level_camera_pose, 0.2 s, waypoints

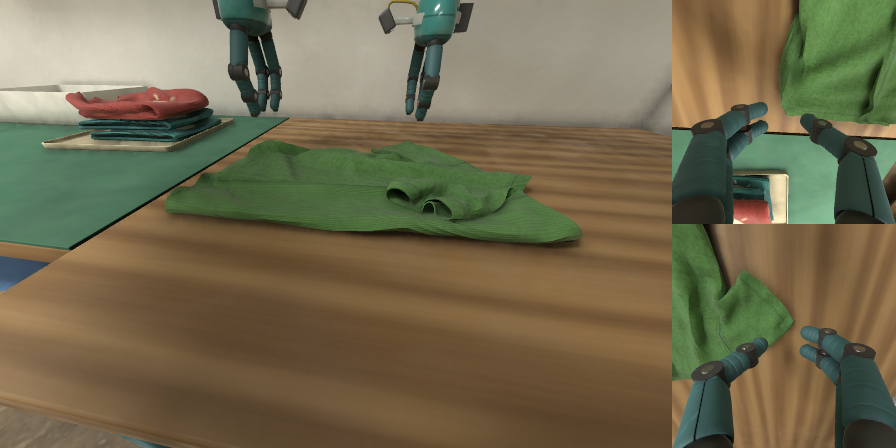R 148 63 446, 1 100 3, 13 -3 99, 35, tips 0 -27 145, 12 26 147, -12 25 146. L -122 52 413, 0 100 -1, -15 -1 -99, 36, tips 0 27 145, 12 -26 146, -12 -26 147. Base. Head 0 36. Camera 137, 0 58 81, 100 0 0
R537516362501600503513497599035t500500500i500500500m500500500 L469513353500600499485499401036t500500500i500500500m500500500 B500500500 E500500

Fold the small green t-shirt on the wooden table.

R537516363501600503515497599035 Lm500499500
